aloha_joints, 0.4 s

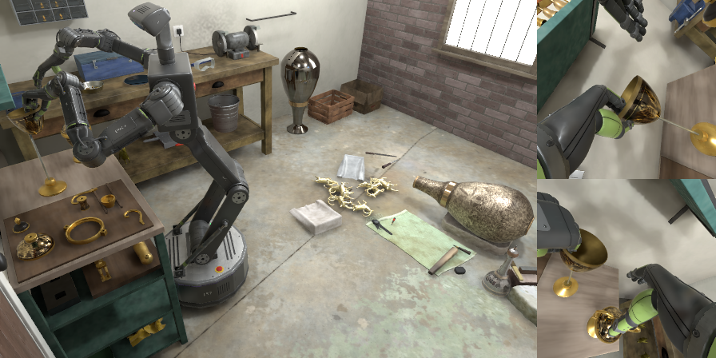R joints 107 36 -78 108 71 -94 70, 501 -109 1208, 6 -1 -100, 100 -2 6, 96, tips 15 -12 123, 21 106 124, 4 106 125, -13 107 122, -28 104 102. L joints 67 24 -47 114 30 -89 21, 552 58 1159, 48 11 -87, -76 56 -34, 0, tips 14 -38 124, 23 -49 124, 4 -53 125, -10 -43 56, -22 -42 51. Torso joints 472. Base. Camera -20 1547 1785, -19 -79 -58, -97 24 0
[1.161, 0.412, -0.825, 1.988, 0.517, -1.548, 0.366, 0.00, 0.014, -0.038, 0.124, 0.023, -0.049, 0.124, 0.004, -0.053, 0.125, -0.010, -0.043, 0.056, -0.022, -0.042, 0.051, 1.860, 0.622, -1.359, 1.878, 1.233, -1.647, 1.219, 1.00, 0.015, -0.012, 0.123, 0.021, 0.106, 0.124, 0.004, 0.106, 0.125, -0.013, 0.107, 0.122, -0.028, 0.104, 0.102, 0.472, 0.000, 0.000, 0.000]

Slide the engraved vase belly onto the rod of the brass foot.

[1.159, 0.416, -0.823, 1.990, 0.515, -1.545, 0.366, 0.00, 0.020, -0.058, 0.116, 0.021, -0.042, 0.121, 0.005, -0.042, 0.119, -0.010, -0.043, 0.056, -0.022, -0.042, 0.051, 1.860, 0.623, -1.359, 1.879, 1.233, -1.647, 1.219, 1.00, 0.015, -0.012, 0.123, 0.021, 0.106, 0.124, 0.004, 0.106, 0.125, -0.013, 0.107, 0.122, -0.028, 0.104, 0.102, 0.472, 0.000, 0.000, 0.000]
